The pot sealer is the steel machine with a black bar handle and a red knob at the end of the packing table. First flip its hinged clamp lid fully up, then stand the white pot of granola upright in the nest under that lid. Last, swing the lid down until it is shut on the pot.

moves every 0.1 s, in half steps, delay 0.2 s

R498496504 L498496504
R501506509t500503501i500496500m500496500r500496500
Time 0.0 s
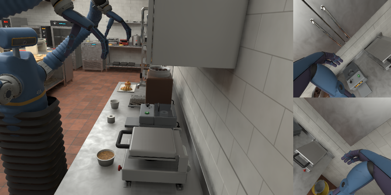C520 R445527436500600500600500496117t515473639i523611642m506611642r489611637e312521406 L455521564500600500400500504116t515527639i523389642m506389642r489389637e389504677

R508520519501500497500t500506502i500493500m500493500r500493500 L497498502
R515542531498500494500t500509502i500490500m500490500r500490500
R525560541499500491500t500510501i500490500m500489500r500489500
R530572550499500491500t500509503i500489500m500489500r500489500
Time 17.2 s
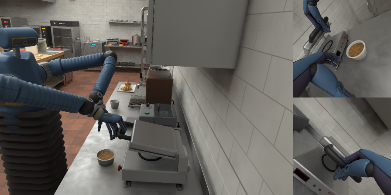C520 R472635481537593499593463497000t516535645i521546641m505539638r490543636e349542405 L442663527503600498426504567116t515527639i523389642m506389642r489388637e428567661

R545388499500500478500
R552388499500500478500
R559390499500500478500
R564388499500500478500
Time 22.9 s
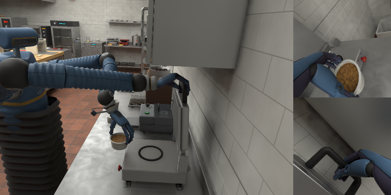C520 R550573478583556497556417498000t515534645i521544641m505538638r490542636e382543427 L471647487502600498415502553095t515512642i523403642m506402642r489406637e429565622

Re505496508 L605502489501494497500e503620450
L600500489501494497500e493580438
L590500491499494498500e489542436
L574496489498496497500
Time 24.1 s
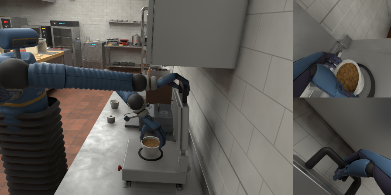C520 R550573478583556497556417498000t515533645i521544641m505538638r490541636e382544428 L511648482503600499411504546095t515512642i523403642m506402642r489406637e429592605

hold
L495492503
hold
L497494502
hold
L497496502t501488502r501503500
L497504502
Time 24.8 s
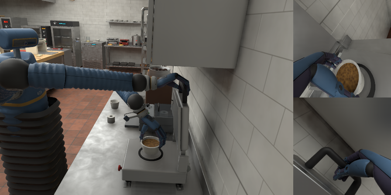C520 R550573478583556497556417498000t515533645i521544641m505538638r490541636e382544428 L511648482503600499411504546095t515512642i523403642m506402642r489406637e429592605

L497516502
L498518504
L499514503t501491501i499505500m500503499r500502500
L498510501t500497501i500502500m500501500r500501500
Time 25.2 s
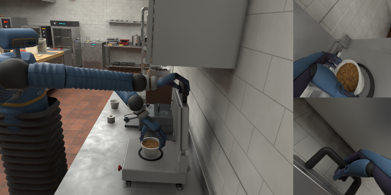C520 R550573478583556497556417498000t515533645i521544641m505538638r490541636e382544428 L511650482503600499411504546095t516512642i523403642m506402642r489406637e429593604

L496506501t500501500i500499500m500499500r500499500
L495500503
Li500499500m500499500r500498500
Lt500501500i500499500m500499500
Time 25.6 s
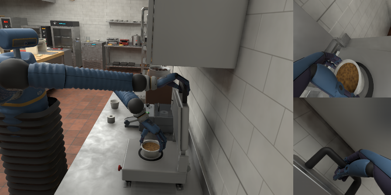C520 R550573478583556497556417498000t515533645i521544641m505538638r490541636e382544428 L512653482504600498411504546097t516514642i523402642m506402642r489406637e429595604

Lt500502500i500497500m500497500r500497500
Lt500505500i500493500m500493500r500492500
Lt500507499i500492500m500492500r500487500
Lt500507499r500490500
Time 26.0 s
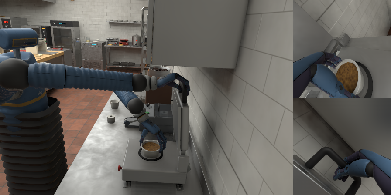C520 R550573478583556497556417498000t515533645i521544641m505538638r490541636e382544428 L512654482503600499411504546102t516516641i523399642m506399642r489403637e429595604

Lt500505499
L497492502t500502500i500501500m500501500r501500500
L497474502t500503499i500497500m500498500r500497500
L494454506t500503499i500496500m500497500
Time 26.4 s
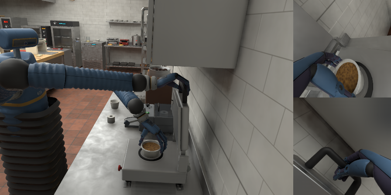C520 R550573478583556497556417498000t515533645i521544641m505538638r490541636e382544428 L512654482503600499411504546116t515524640i523393642m506392642r489392637e429595604

L485438522
L475432543i500499500r500499500
L464444569
R495482503 L454462587
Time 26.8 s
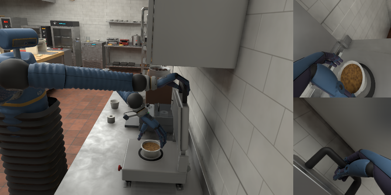C520 R550573478583556497556417498000t515533645i521544641m505538638r490541636e382544428 L510645485504600499411504546116t515527639i523389642m506390642r489389637e429591606

R479484504 L450472595
R457486507501500504500 L448472596499500503500
R426490508501498509500 L446470596
R400496508502498513500 L444468594e499496589
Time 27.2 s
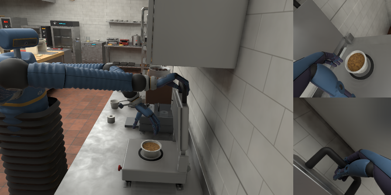C520 R549573478582557496557418497000t515534645i521545641m505538638r490542636e381543427 L501638502504600498411504546116t515527639i523389642m506389642r489389637e432584628

R388504509500500519500 L444468594
R388510509499500524500 L446470596
R390518510501498528500 L447474597501500502500
R392524511501498528500 L450474595
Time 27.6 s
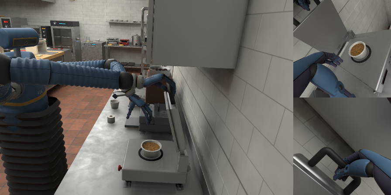C520 R531577479576564497564423497000t515534645i521545641m505538638r490542636e371538420 L490632522504600498411504546116t515527639i523389642m506389642r489389637e431581651

R394530510501500528500 L452474587
R398536509501500528500e457466500 L455476577
R401544510500500529500e463470503 L466480561
R405550508499498527500e466474503 L477486541
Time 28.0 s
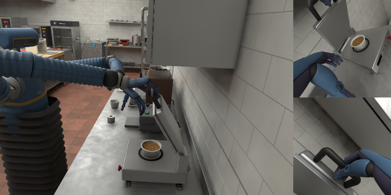C520 R510585480564577498577436496000t516534645i521546641m505538638r490543637e358530416 L480627540504600498411504546116t515527639i523389642m506389642r489389637e427578672

R409554507500498526500e474476505 L487490520
R416574507500500526500t501522496i498484493m500498499e483480507
R421580507501500528500t500507499i500494498m500499500r500499499e493484507
R423582507501500528500t500498500i499500500m500499500r500501500e498488508
